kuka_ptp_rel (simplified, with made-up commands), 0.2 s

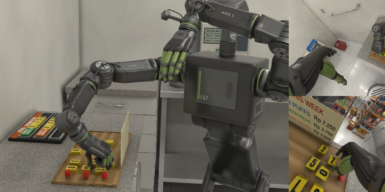R joints 91 35 -116 58 137 -90 -105, 474 -257 38, -17 -13 -98, -56 83 -1, 27, tips 15 18 124, 15 75 125, 7 44 74, -10 40 66, -21 39 60. L joints 128 16 -83 95 92 -98 79, 427 -9 403, 0 0 -100, -100 0 0, 96, tips 15 12 123, 21 -106 124, 4 -106 125, -13 -107 122, -28 -104 102. Torso joints 441. Base. Camera 1495 594 671, -80 -53 -27, -56 83 3

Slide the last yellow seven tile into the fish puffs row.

R: PTP_REL {A1 -0.97, A2 -0.32, A3 0.20, A4 -0.78, A5 -0.30, A6 0.31, A7 -0.55}
R: GRIP(25.2)
R: SET_thumb({thumb_x -0.1, thumb_y 3.8, thumb_z 0.1})
R: SET_index({index_x 0.0, index_y -2.9, index_z -0.2})
